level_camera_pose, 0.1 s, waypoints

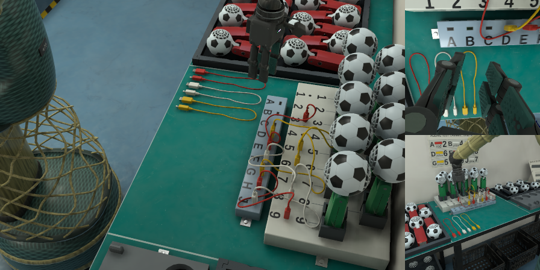R 114 721 900, -6 100 -5, -56 -8 -83, 32. Camera 889, -4 73 69, 100 5 0
R528680475494600495444492417032

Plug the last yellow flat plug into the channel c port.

R517681479473596506450491414032
